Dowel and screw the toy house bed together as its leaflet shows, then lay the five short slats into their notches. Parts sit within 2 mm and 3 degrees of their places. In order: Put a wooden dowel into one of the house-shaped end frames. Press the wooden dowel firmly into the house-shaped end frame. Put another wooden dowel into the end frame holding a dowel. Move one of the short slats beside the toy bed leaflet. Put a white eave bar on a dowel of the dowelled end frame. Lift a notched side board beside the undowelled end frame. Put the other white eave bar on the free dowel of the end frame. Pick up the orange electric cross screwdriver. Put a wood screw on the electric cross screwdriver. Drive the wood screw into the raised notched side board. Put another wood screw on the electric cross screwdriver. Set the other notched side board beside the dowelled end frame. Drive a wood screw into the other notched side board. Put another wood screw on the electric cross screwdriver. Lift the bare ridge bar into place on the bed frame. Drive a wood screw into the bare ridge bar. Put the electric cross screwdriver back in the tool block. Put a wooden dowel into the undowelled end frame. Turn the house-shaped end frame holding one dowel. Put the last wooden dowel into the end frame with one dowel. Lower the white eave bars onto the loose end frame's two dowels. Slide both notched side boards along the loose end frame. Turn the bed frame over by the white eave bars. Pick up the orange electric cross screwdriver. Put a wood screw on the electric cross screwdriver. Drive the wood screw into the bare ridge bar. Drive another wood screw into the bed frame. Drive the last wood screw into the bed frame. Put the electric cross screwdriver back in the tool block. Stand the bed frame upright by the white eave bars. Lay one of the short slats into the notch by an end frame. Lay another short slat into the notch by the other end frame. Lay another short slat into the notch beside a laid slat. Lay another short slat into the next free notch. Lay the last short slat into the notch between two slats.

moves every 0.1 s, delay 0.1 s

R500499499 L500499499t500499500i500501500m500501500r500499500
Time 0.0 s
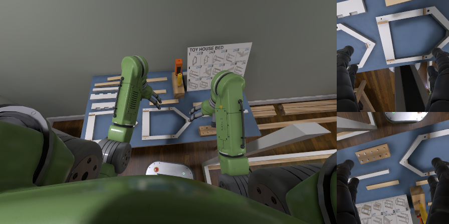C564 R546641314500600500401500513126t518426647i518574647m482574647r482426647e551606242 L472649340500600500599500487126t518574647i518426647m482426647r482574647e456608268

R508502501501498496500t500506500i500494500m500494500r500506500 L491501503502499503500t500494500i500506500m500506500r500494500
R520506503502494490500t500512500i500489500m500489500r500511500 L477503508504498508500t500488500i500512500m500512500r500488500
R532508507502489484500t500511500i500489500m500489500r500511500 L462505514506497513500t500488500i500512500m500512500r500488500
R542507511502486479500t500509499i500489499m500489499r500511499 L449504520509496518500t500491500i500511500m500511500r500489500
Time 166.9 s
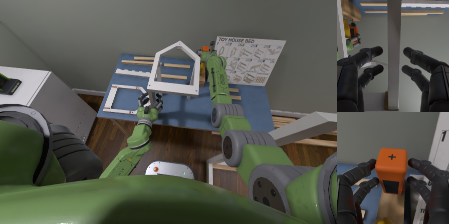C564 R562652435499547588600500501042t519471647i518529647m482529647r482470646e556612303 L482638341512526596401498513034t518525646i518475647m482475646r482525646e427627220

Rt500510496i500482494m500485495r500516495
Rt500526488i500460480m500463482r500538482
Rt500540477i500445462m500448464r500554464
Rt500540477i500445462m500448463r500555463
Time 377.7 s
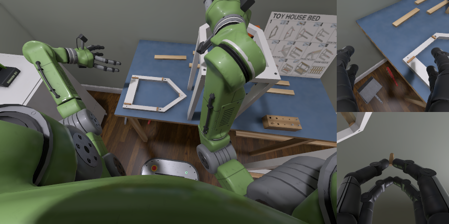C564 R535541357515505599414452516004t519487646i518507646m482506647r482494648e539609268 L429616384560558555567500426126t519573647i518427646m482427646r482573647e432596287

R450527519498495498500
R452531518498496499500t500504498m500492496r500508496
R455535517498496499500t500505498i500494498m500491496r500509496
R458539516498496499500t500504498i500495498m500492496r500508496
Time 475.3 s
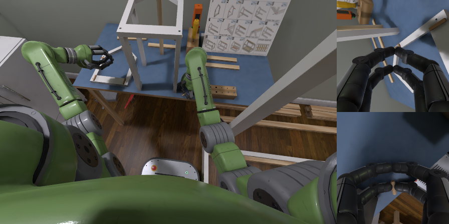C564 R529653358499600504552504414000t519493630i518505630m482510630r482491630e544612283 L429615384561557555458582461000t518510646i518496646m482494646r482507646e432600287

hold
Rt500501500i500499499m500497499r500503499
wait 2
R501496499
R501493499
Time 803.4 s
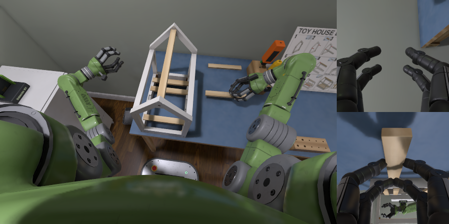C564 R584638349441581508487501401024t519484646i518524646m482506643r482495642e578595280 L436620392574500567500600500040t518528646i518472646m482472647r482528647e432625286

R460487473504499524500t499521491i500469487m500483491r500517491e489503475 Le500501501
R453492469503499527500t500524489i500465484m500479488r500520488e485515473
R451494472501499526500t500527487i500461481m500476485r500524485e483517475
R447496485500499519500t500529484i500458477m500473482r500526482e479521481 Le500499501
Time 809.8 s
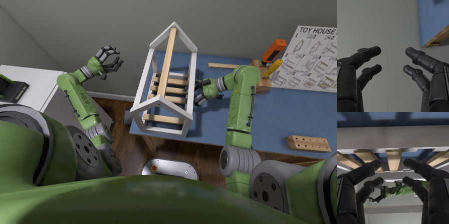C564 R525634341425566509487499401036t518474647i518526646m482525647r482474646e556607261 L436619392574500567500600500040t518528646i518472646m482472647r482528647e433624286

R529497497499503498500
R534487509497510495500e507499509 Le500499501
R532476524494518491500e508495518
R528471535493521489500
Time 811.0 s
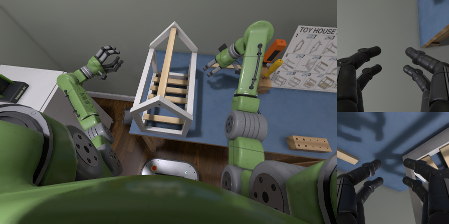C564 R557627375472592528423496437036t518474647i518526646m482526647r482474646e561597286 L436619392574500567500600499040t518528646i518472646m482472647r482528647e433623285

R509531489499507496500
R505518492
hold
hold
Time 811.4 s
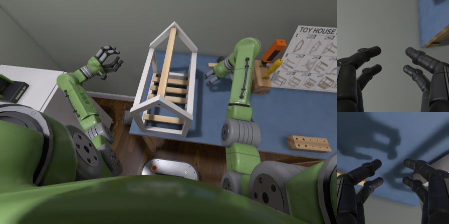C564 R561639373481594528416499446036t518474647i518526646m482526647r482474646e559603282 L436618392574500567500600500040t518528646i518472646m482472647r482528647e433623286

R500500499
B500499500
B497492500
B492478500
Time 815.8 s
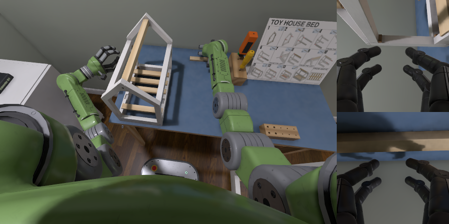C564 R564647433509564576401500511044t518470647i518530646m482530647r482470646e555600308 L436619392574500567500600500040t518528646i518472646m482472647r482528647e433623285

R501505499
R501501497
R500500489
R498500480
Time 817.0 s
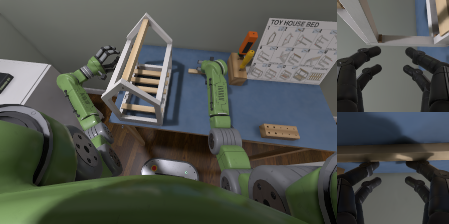C564 R560649400510564576401500513044t518470647i518530646m482530647r482470646e552621274 L436619392574500567500600500040t518528646i518472646m482472647r482528647e433623286

R495500457
R495500459
R496500464
R496501469500501500500
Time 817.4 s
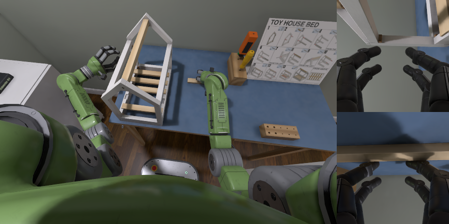C564 R557649383511564576401500513044t518470647i518530646m482530647r482470646e551625258 L436618392574500567500600500040t518528646i518472646m482472647r482528647e433623286

R497501475
R498500481
R500496491
R501492499
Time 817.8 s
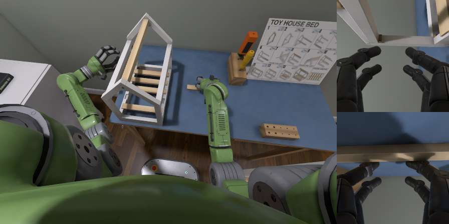C564 R556649373511564576401501514044t518470647i518530646m482530647r482470646e551625250 L436619392574500567500600500040t518528646i518472646m482472647r482528647e433623286

R501486501
R500482500
R500487499
R501495499
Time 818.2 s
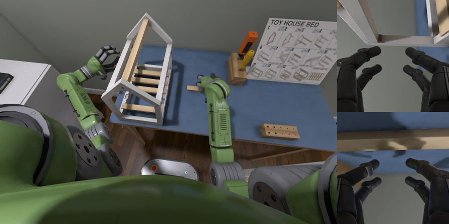C564 R556644374511564576401500514044t518470647i518530646m482530647r482470646e551624252 L436619392574500567500600499040t518528646i518472646m482472647r482528647e433623286

hold
hold
R505498495499492500500
R510496491499483500500
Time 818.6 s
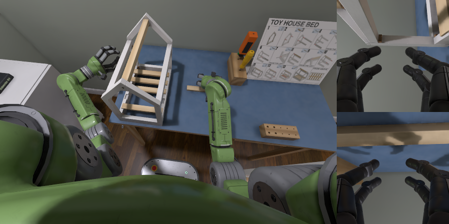C564 R556642373510564576401501513044t518470647i518530646m482530647r482470646e552624251 L436619392574500567500600500040t518528646i518472646m482472647r482528647e433623286

R514494488499476500500
R516493488499472499500
R515492489499469499500
R513493490498468499500
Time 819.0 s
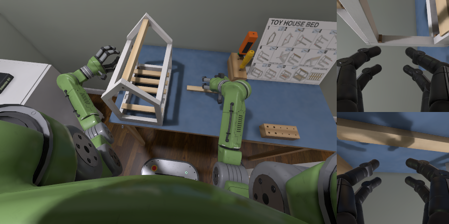C564 R561640369483566573403502476044t518470647i518530646m482530647r482470646e555623253 L436618392574500567500600500040t518528646i518472646m482472647r482528647e433623286

R512494492498468499500
R511494493498467499500
R510496494498467499500
R509497495498468499500
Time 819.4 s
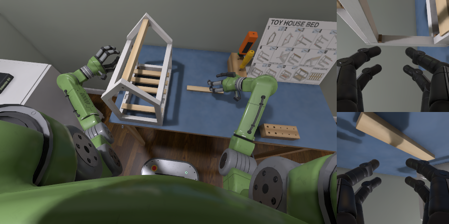C564 R564638365456568559421502438044t518470647i518530646m482530647r482470646e561619262 L436619392574500567500600499040t518528646i518472646m482472647r482528647e433623286

R507499496498468499500
R505501498498468499500
R504503499498471499500
R502504500498475499500
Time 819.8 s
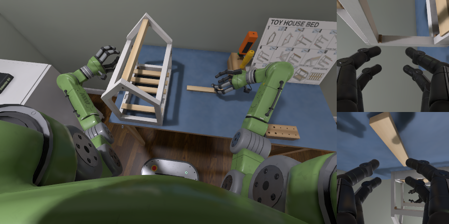C564 R566638363435569530459501409044t518470647i518530646m482530647r482470646e571610277 L436618392574500567500600499040t518528646i518472646m482472647r482528647e433623286

R501510500499482499500
R500515500500490499500
R500511499500496499500
R500503498
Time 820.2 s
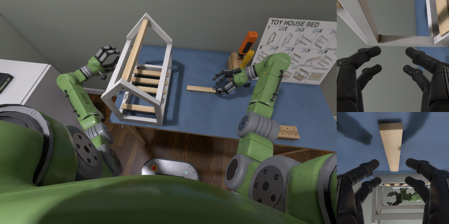C564 R567643363429570510487500401044t518470647i518530646m482530647r482470646e576604288 L436619392574500567500600499040t518528646i518472646m482472647r482528647e433623285

hold
R500499499500500500500
hold
hold
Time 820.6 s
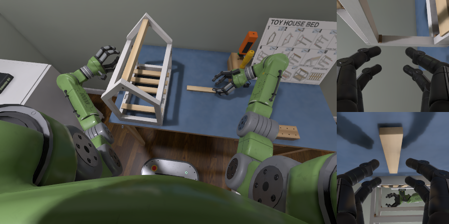C564 R567643363430570509487500401044t518470647i518530646m482530647r482470646e576604288 L436618392574500567500600500040t518528646i518472646m482472647r482528647e433623286

R500505499
R499510499
R499512499
R500511500
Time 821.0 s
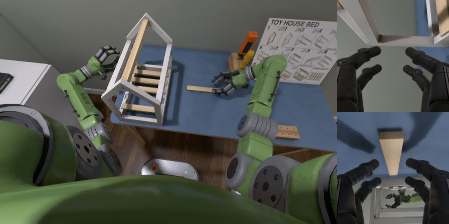C564 R567646363430570509487500401044t518470647i518530646m482530647r482470646e576605288 L436618392574500567500600500040t518528646i518472646m482472647r482528647e433623286

R500509499
R500505499
hold
hold
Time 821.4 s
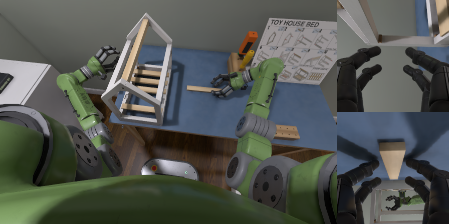C564 R567649363430570509487500401044t518470647i518530646m482530647r482470646e576607289 L436618392574500567500600500040t518528646i518472646m482472647r482528647e433623286

Ri500500501
Rt500505500i500495500m500494500r500505500
Rt500511500i500490500m500489500r500510500
Rt500512500i500489500m500488500r500511500
Rt500511500i500488500m500488500r500511500
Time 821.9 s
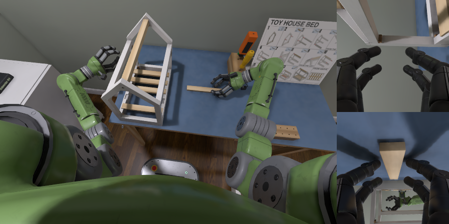C564 R567649363430570509487500401039t518475647i518529646m482526647r482474646e576607289 L436618392574500567500600500040t518528646i518472646m482472647r482528647e433623286

Rt500505500i500488500m500495500r500504500
Rt501500500i500499500m500495500r500504500
Rt500509497i500487496m500490496r500509497
Rt500525488i500465484m500469483r500531484
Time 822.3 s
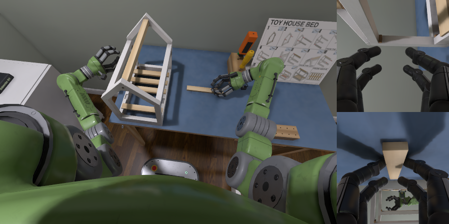C564 R567649363430571509487500401027t518482647i518525648m482516647r482483646e576607289 L436618392574500567500600500040t518528646i518472646m482472647r482528647e433623286

Rt500537477i500449467m500456466r500545467
Rt500537476i500447464m500462469r500538470
R500501499t500535478i500448467m500466474r500535474
R500498499t500533480i500449468m500467476r500533476
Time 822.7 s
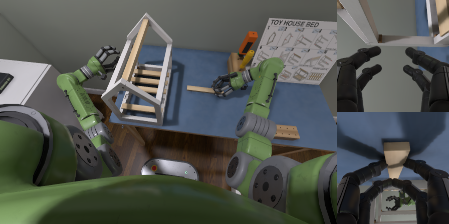C564 R567649363430570509487500401023t518486645i518524646m482503641r482494641e576607289 L436618392574500567500600500040t518528646i518472646m482472647r482528647e433623286

R500493499i500450469
R500488499t500531482i500452472m500470479r500531479
R500482498t500525488i500459480m500477486r500524486
R500477498t500519492i500468487m500484492r500516492
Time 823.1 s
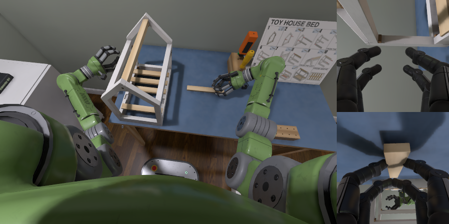C564 R566646363430570509487500401023t518485646i518524646m482503641r482494642e575605288 L436618392574500567500600499040t518528646i518472646m482472647r482528647e433623285

R500480499t500515495i500473490m500490496r500511496
R500490499t500515494i500474490r500511495
Ri500475491m500490496r500510496
Rt500515494i500477492m500492496r500509496
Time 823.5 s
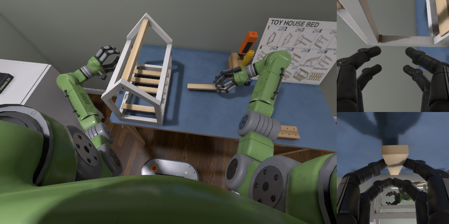C564 R567640363430571509487500401024t518484647i518524647m482504642r482493643e576602288 L436618392574500567500600500040t518528646i518472646m482472647r482528647e433623286

Rt500514494i500478492m500493496r500508496
R497494501501500502500t500513495i500480493m500494497r500507497
R492484505503499506500i500480494r500506497
R480482498504499509500i500481494m500495498
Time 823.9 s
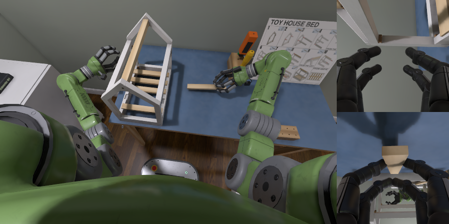C564 R566639363429570510487500401024t518484647i518524647m482505643r482493643e576602288 L436618392574500567500600500040t518528646i518472646m482472647r482528647e433623286

R464490483504499510500
R456496468503500510500i500479493m500493497r500507497e477523465
R457497457501500508500t500516493i500476491m500490495r500510495e475524457
R461499451499500506500t500518492i500472489m500487493r500513493
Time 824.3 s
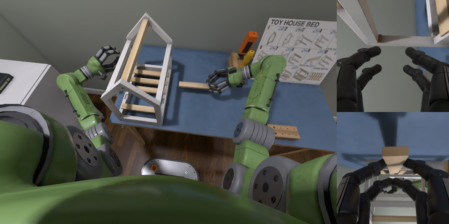C564 R550634355420558513487504401024t518484647i518524647m482505643r482493643e567609275 L436618392574500567500600500040t518528646i518472646m482472647r482528647e433623285

R462502450498500504500t500520490i500470487m500484491r500516491
R457504461497500503500t500522489i500467485m500482489r500519489
R448504480497500502500t500524488i500463482m500479487r500522487
R442503496498500502500t500525487i500461481m500478486r500523486
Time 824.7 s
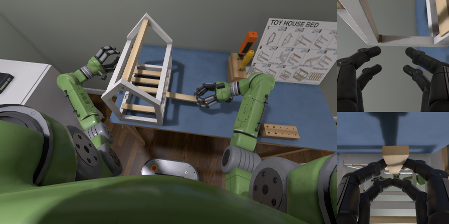C564 R535635339418555513485502401024t518484646i518524647m482504642r482493643e559614260 L436619392574500567500600500040t518528646i518472646m482472647r482528647e433623286

R440502503t500526487i500460480m500477485r500524485
R441500506
R442499507
R447499506i500461481m500477486r500523486
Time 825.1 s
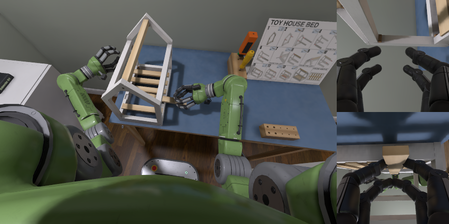C564 R509636339417555512486499401023t518484646i518524647m482504642r482494642e553618257 L436619392574500567500600499040t518528646i518472646m482472647r482528647e433623286

R455499505
R464499504
R472499503
R482499502
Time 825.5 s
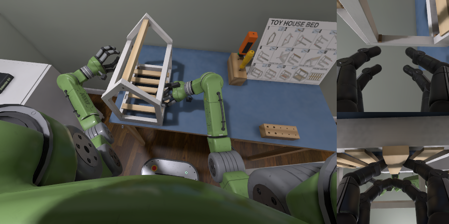C564 R488636342417555512486499401023t518485646i518524647m482504642r482494642e549619261 L436619392574500567500600499040t518528646i518472646m482472647r482528647e433623286

Rt501525487i500462481m500478486
Rt501522489i500465484m500481489r500519489
Rt500516493i500474490m500490495r500511495
Rt500512496i500480493m500495498r500505498
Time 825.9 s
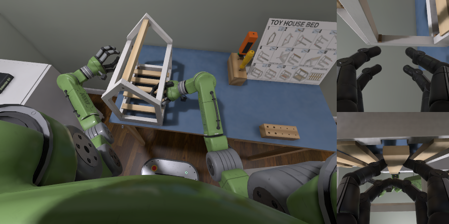C564 R484636343417554512485500401023t519484646i518524647m482504642r482494642e549619261 L436619392574500567500600500040t518528646i518472646m482472647r482528647e433623286

R500499500
Rr500506497
R500501500500499499500
R500504499500499498500i500481494m500495498
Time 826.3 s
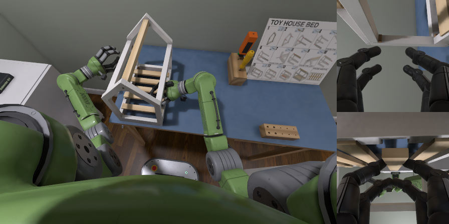C564 R484636343417554512485500401024t519483647i518524647m482505643r482493643e549619261 L436619392574500567500600500040t518528646i518472646m482472647r482528647e433623286

R500506499500500498500
R500507499t499512495i501482494r500505498
R501506499
R503504498i501482494m500496498
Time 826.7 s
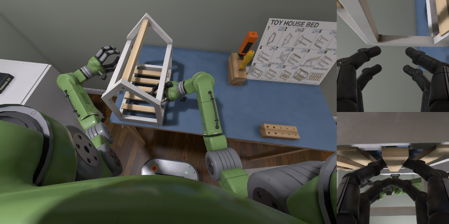C564 R484638343418556512486500401025t518484647i518524647m482505643r482493643e548620262 L436619392574500567500600500040t518528646i518472646m482472647r482528647e433623286

R504502499i501482494
Ri501481494m500495498
R501501499i501481494
Rt500515494i501477492m500491496r500509496
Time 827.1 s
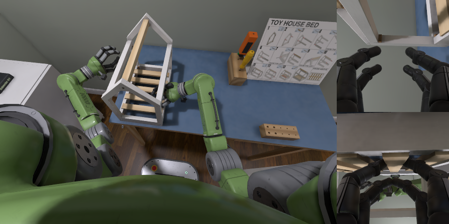C564 R485639343418556511486500401025t518484647i518524647m482505643r482493643e549620261 L436619392574500567500600499040t518528646i518472646m482472647r482528647e433623286

R501501499t500513495i501480493m500494497r500507497
Ri501481494m500495498r500506498
Rt500512495i501481494r500505498
Rt501514494i501478492m500492496r500508496
Rt501516493i501475491m500489494r500512494
Rt500508497i500487496m500494497r500506497
Rt499500500i500500501m500500501r500500501
Rt499499500i500501500m500501500r500499500
Rt500498500i500502500m500502500r500498500
Rt500498500m500502500r500498500
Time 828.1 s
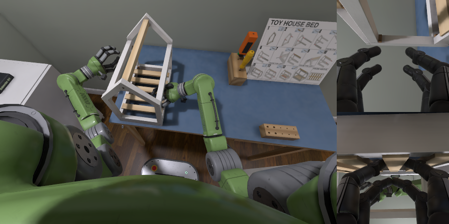C564 R485640343418557512486500401028t517482647i518526647m482506643r482492644e548620261 L436619392574500567500600500040t518528646i518472646m482472647r482528647e433623286

Rt500497500i500502500m500503500r500497500
Rt500492500i500508500m500515502r500487502
Rt501494499i500509499m500516502r500486502
Ri500509499m500515502r500488502
Ri500508499r500493501
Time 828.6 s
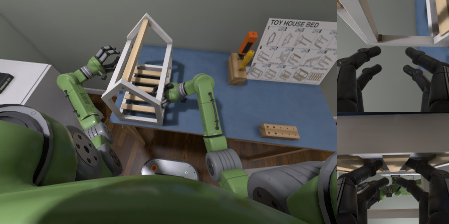C564 R485640343418556512486500401039t518475647i518530646m482519645r482480645e548620261 L436619392574500567500600500040t518528646i518472646m482472647r482528647e433623286

R500498499i500508500m500505501r500496501
R500494498
R502490498
R505488498i500498500
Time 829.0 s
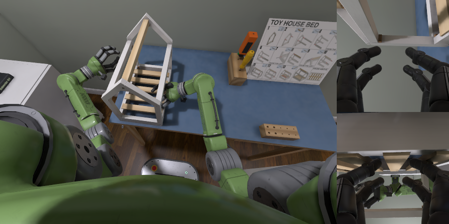C564 R485639343418557511486500401046t519474646i518537646m482525646r482475646e548620261 L436619392574500567500600500040t518528646i518472646m482472647r482528647e433623286

R511489498i500494500
R517492497i500492500
R525495496i500493500
R534496495i500494500
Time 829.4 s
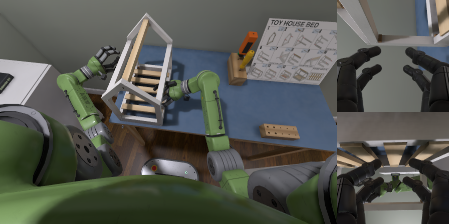C564 R490635342418556512486500401042t519474646i518532646m482526646r482475646e550619260 L436619392574500567500600500040t518528646i518472646m482472647r482528647e433623286

R530497495i500495500
R515499497
hold
hold
